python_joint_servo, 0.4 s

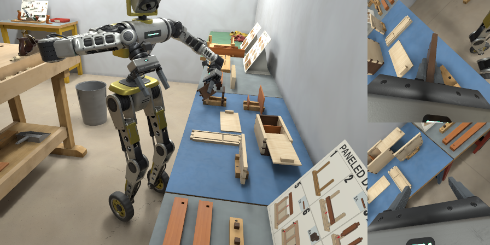R joints 78 84 -68 128 -113 71 47, 450 -331 256, 64 0 -77, 0 -100 0, 96. L joints -6 63 -15 123 92 -49 85, 351 177 79, 26 -73 -63, -80 20 -56, 11. Torso joints 456. Base. Camera 1104 -1014 611, -54 71 -46, 78 62 4
right.servo_j([1.370, 1.463, -1.179, 2.237, -1.964, 1.238, 0.820])
right.gripper.move(0.096)
left.servo_j([-0.097, 1.105, -0.266, 2.153, 1.611, -0.854, 1.478])
left.gripper.move(0.011)
torso.move(0.456)
base.move(0.000, 0.000, 0.000)

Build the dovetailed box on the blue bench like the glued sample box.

right.servo_j([1.370, 1.464, -1.180, 2.236, -1.963, 1.237, 0.820])
left.servo_j([0.287, 0.890, -0.528, 2.123, 1.356, -1.070, 1.267])
left.gripper.move(0.000)
